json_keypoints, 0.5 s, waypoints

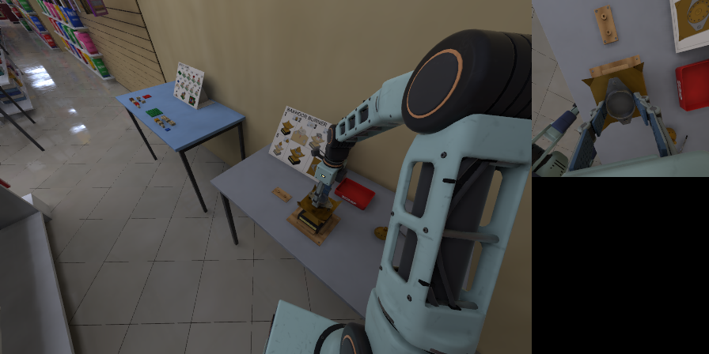R 498 109 168, 0 0 -100, 91 -42 0, 59. Base. Camera -4 162 750, 66 23 -72, 34 -94 0
{"arm": {"points": [498.1, 109.5, 288.4, 461.8, 125.3, 168.4, 533.3, 92.5, 168.3]}, "base": [0.0, 0.0, 0.000]}

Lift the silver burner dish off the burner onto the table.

{"arm": {"points": [497.0, 106.2, 309.9, 463.5, 121.7, 190.0, 529.8, 91.1, 189.8]}, "base": [-0.3, 0.2, 0.000]}
